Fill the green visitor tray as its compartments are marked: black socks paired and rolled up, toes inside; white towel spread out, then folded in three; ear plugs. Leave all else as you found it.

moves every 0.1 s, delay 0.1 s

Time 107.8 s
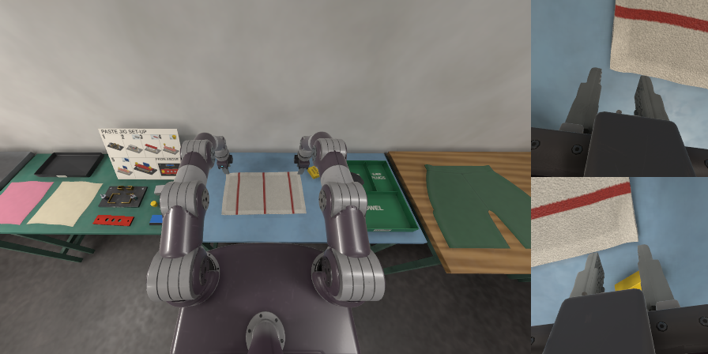C556 R551699404500599510500490599038e551598343 L447699403500599511500511401038e451599342 E500556

hold
hold
R500498497 L500498498
R500498497 L501498498
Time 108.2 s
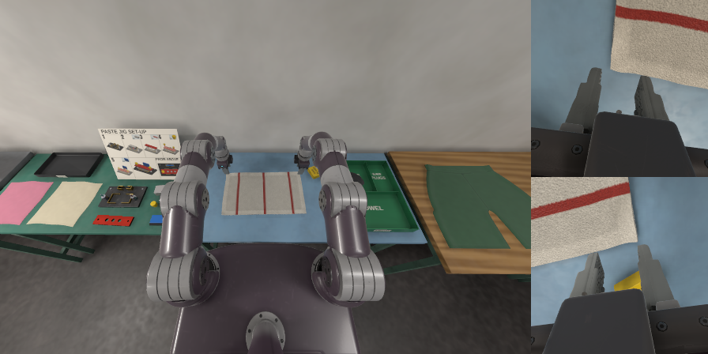C556 R551699403500599510500490599038e551598343 L447699403500599510500510401038e451599342 E500556

hold
L500499498
hold
hold
R484500489500507500500 L499498499501493499500
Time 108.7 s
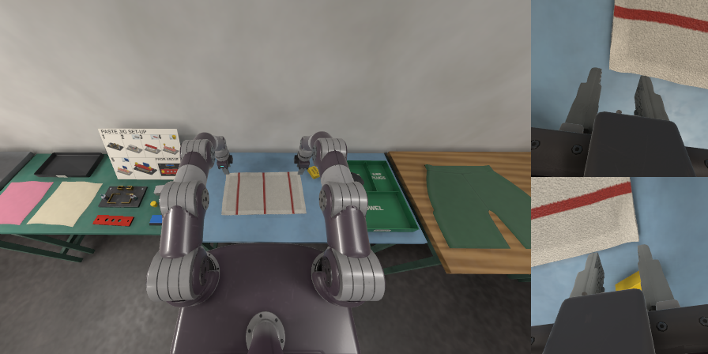C556 R551699403500599510500490599038e551597343 L447699403500599510500510401038e451598342 E500556

R467500479500515500500 L498496499501485498500
R461499476499517501500 L496496498501483498500
R461499476499516501500 L496496497501483498500
R462500477499516501500 L497496498500483498500
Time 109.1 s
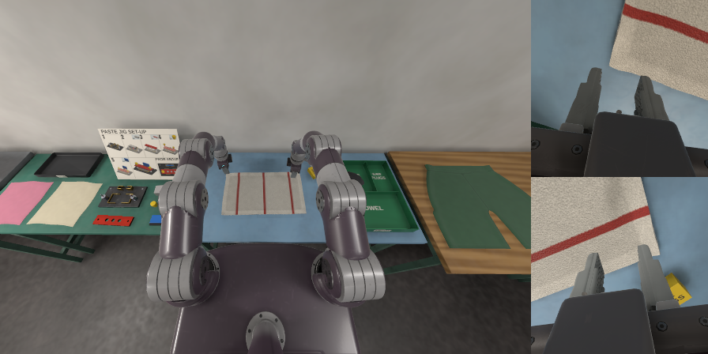C556 R540699396501600510517490598038e543592341 L447698403500599512518511402038e451597342 E500556

R462501476499517501500 L497496499500483497500
R462501476499517502500 L497496499501483497500
R462500477499516502500 L497496498501483498500
R462500477498516501500 L498496498501483498500
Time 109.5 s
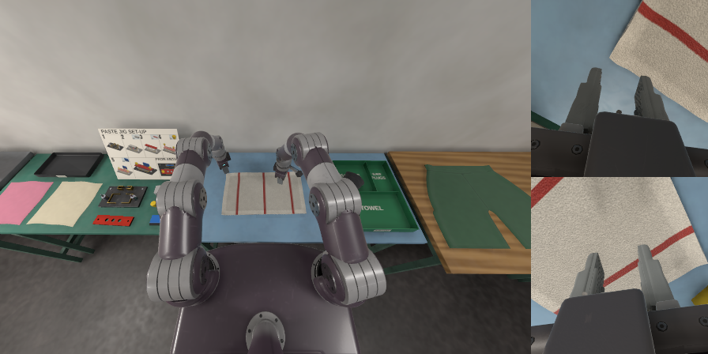C556 R522700386502600509542491590038e532588338 L445697402501599512543511411038e450595341 E500556

R463501477498517501500 L498496498501483498500
R463500477499517502500 L497496498501484498500
R462500477499517502500 L497496498501484498500
R462500477499517502500 L497496498501483498500
